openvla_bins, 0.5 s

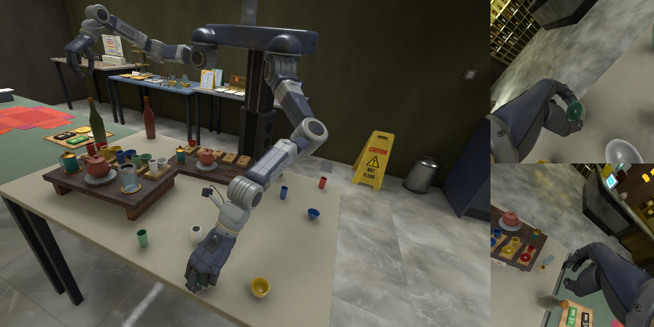R -645 -364 888, -9 87 49, -45 41 -79, 19, tips 15 30 124, 24 65 126, 7 65 125, -10 40 66, -21 39 60. L -101 281 550, -9 87 49, 62 -33 71, 38, tips 15 -19 124, 23 -72 126, 7 -73 125, -10 -40 65, -21 -39 59. Base. Camera 560, 9 -87 -49

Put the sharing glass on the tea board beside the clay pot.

127 133 128 128 128 128 86 128 120 129 128 135 128 128 135 129 128 128 128 128 128 128 128 122 126 128 130 129 56 128 123 127 128 132 127 127 132 127 128 128 125 128 128 125 128 128 128
